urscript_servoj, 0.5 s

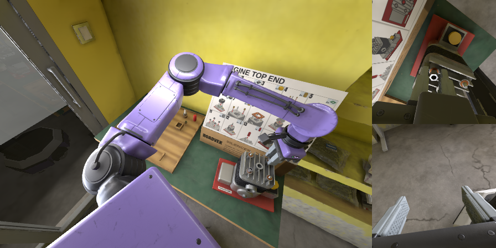R joints 16 27 53 51 -59 -52 37, -101 -287 486, -82 0 -57, 0 100 0, 94. L joints 111 19 74 93 -41 -97 49, 480 13 1031, 0 1 -100, -77 -64 0, 21. Torso joints 777. Base. Head 48 50. Camera 102 57 1489, 43 47 -77, 74 -68 0
servoj([0.2859, 0.4641, 0.9171, 0.8947, -1.0254, -0.9036, 0.6374]) # right
rq_move(0) # right
servoj([1.9335, 0.3269, 1.2901, 1.6162, -0.7184, -1.6932, 0.8533]) # left
rq_move(198) # left
set_torso([0.777])
set_base([0.000, 0.000, 0.0000])
set_head([0.8293, 0.8719])

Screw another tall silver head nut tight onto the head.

servoj([0.2850, 0.4633, 0.9178, 0.8921, -1.0245, -0.9040, 0.6359]) # right
servoj([2.1637, 0.2317, 1.0238, 1.6167, -0.5567, -1.4435, 1.9852]) # left
set_base([0.000, 0.000, -0.0003])
